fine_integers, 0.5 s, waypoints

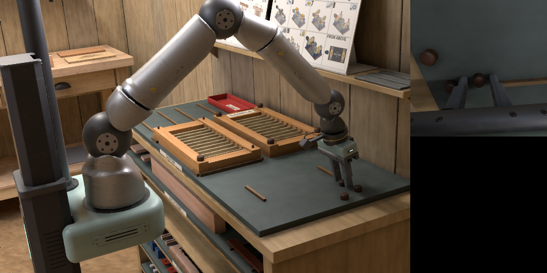R 626 -127 37, 20 0 -98, 0 100 0, 36. Base. Camera -213 -1183 640, 37 87 -33, 91 -41 -8
62624,-12671,3696,1,29421,-7,3600,0,0,0

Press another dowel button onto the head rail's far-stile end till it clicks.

62628,-12668,3358,19,29401,-10,0,2,20,1
